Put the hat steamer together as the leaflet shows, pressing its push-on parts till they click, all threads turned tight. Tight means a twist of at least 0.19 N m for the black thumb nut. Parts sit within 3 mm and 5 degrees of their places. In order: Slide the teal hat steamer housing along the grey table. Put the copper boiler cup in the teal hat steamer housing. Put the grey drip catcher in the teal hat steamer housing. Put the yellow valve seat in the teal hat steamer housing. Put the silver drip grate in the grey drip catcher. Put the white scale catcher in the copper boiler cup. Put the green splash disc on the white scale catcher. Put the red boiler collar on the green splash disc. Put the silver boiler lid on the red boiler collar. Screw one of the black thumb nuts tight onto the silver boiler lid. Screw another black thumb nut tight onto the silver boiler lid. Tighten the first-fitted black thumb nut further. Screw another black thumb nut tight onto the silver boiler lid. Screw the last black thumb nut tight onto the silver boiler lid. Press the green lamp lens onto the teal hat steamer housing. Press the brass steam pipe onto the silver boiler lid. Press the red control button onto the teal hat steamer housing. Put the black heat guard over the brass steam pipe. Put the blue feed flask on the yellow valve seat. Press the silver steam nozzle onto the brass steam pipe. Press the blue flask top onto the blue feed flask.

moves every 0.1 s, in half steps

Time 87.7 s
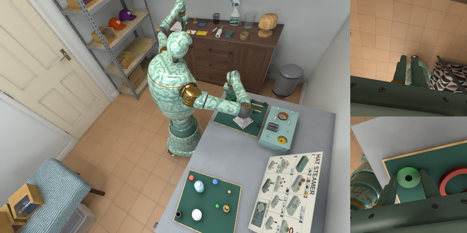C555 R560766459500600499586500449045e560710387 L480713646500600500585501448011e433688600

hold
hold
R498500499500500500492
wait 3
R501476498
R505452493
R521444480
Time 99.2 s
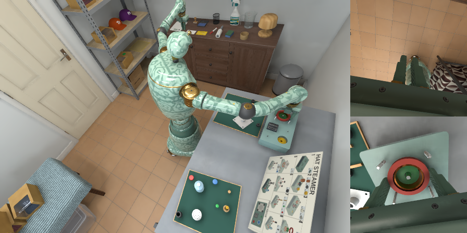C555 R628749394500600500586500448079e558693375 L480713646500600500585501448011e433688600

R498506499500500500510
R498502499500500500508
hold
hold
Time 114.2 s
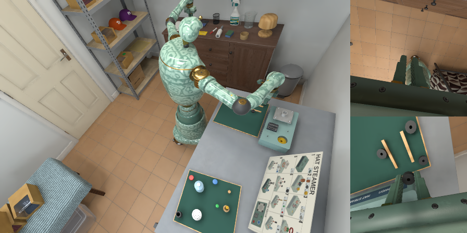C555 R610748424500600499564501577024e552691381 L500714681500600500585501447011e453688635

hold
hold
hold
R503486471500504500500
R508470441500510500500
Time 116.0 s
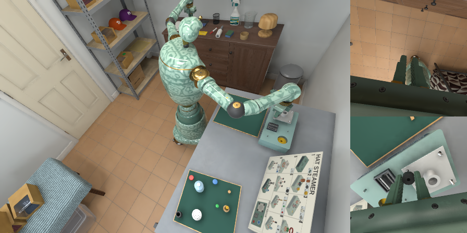C555 R615740391499600499576501565024e545689376 L500713681500600500585501447011e453688635

R495506496
R497508497
R498508499
R500508500
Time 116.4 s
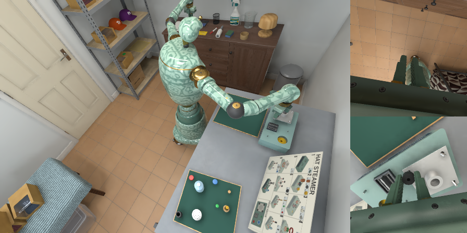C555 R614741390499600499576501565024e544690375 L500713681500600501585501447011e453688635

R498510499
R498512499
R500510500
R500508500
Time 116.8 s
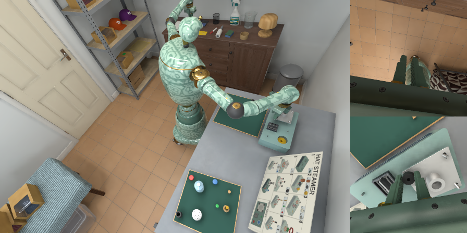C555 R614744390499600499576501565024e544690375 L500713681500600501585501447011e453688635

R498506499501508498500
R498502499501544498500
R498502499502582501500
R498502499502600501500
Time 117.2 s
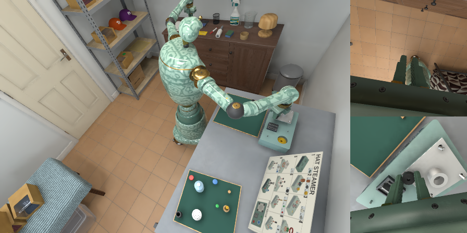C555 R614744390500600500593500538024e544690375 L500713681500600500585501447011e453688635

R498502499500604500500
R498502499500606500500
R498502499500604500500
R498502499500604500500
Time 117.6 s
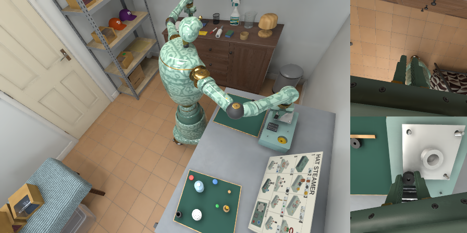C555 R614744390500600500592500461024e544690375 L500713681500600500585501447011e453688635

R500502500500606500500
R500502500500606500500
R498502499500604500500
R498502499500604500500
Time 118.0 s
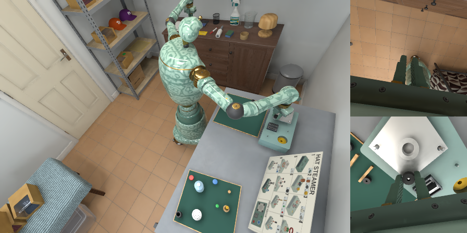C555 R614744390500600500538500408024e544691375 L500713681500600500585501447011e453688635

R498502499500606500500
R500502500499604502500
R500502500499604502500
R500502500500604500500
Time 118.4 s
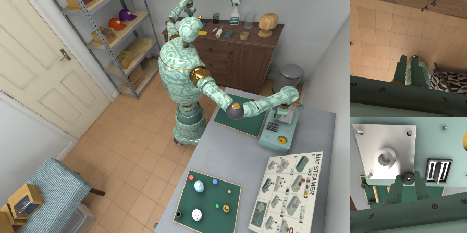C555 R614744390500600500461500408024e544691375 L500713681500600500585500447011e453688635

R500502500500604500500
R498502499500604500500e501496498
R498502499500604500500
R500502500499604502500
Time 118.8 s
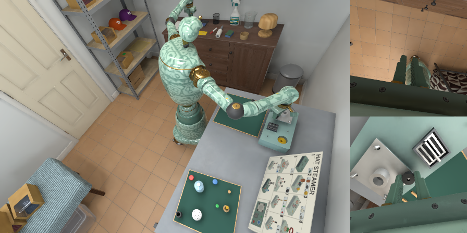C555 R614744390500600500407500462024e544691375 L500713681500600500585501447011e453687635

R500502500499604502500
R500502500500604500500
R498502499500604500500
R498502499500604500500
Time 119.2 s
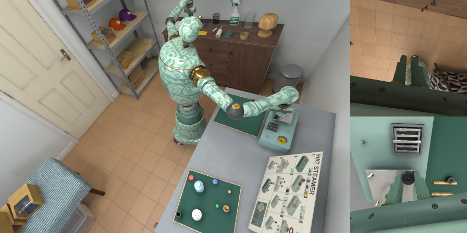C555 R614744390500600500408500539024e544691375 L500713681500600500585501447011e453687635

R498502499500602500500
R498502499499604502500
R498502499499604502500
R498502499500604500500
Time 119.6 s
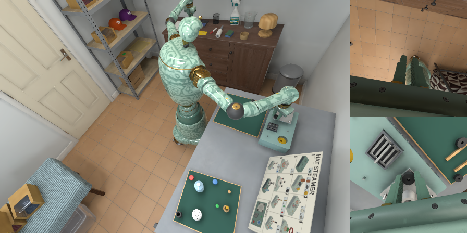C555 R614744390500600500462500592024e544691375 L500713681500600500585501447011e453687635

R498502499500596500500
R498502499500560500500
R498502499500522500500
hold
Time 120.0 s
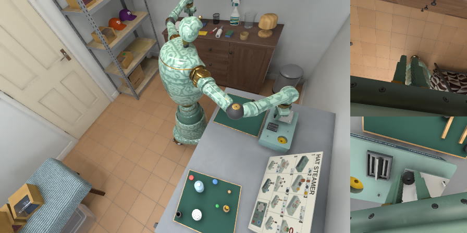C555 R614744390500600500507500600024e544692375 L500713681500600500585501447011e453687635

hold
R498502499499500502510
R498502499499500502507
R500500500500492500500
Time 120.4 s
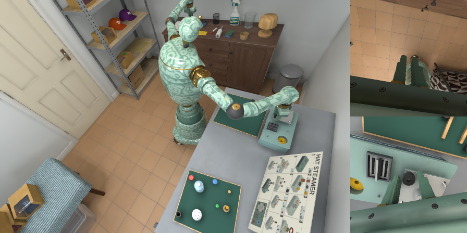C555 R614745390499600500508500600032e544692375 L500713681500600500585501447011e453687635

R500498500501454498500
R500498500500416500500
R500500500500400500500
R500500500500396500500
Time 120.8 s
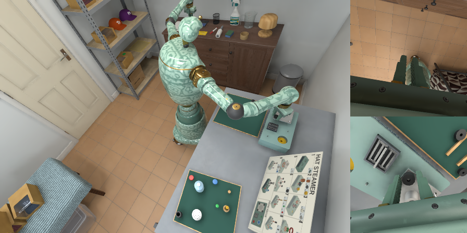C555 R614745390500600500457500590031e544692375 L500713681500600501585501447011e453687635

R498500499500396500500
R498498499500396500500
R500498500500396500500
R500498500500396500500
